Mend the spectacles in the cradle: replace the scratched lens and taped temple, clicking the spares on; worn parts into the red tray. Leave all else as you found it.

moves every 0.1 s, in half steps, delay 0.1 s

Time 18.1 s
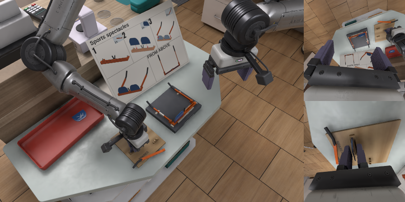C553 R481693346500600500430500572016e416618386 L547618358500600500404500472094e620579392

R500498500500500500485
hold
hold
hold
hold
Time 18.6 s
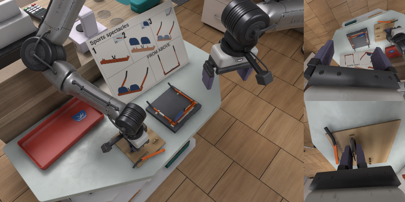C553 R481693346500600500430500572009e416618386 L547618358500600500404500472094e620579392

hold
hold
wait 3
R500490500
R500476500
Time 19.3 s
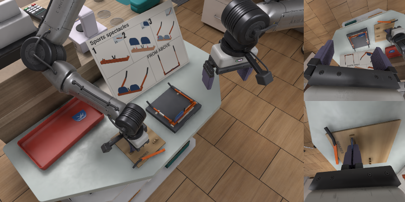C553 R481693346500600500430500572002e416618386 L547618358500600500404500472094e620579392

R502454500
R506438504500498500500
R524430520
R546432538
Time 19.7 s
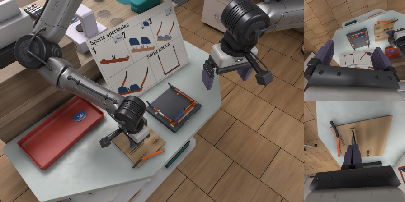C553 R482682347500600500430500571002e414615385 L547618358500600500404500472094e620579392

R570456554500498502500
R582482564
R586496568502498500500
R586498568
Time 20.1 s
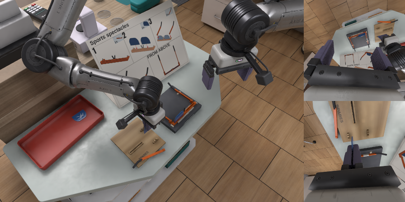C553 R499674360500600500429500570002e421619383 L547618358500600500404500472094e620579392

R584498568502498500500
R586500568
R586500570500498500500
R586498568500498500500
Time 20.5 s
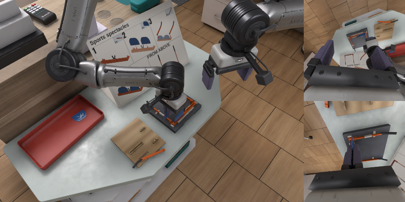C553 R515674372500600501428499570002e432626383 L547618358500600500404500472094e620579392

R584500566500498500500
R578508562502498500500
R558526548
R536544530500498500500
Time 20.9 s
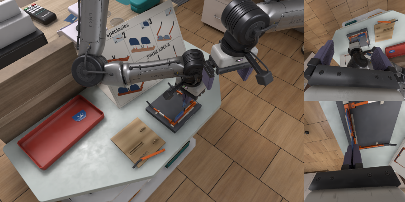C553 R532675385500600501427499569002e449633385 L547618358500600500404500472094e620579392

R514548512
R504542504
R500528500
hold
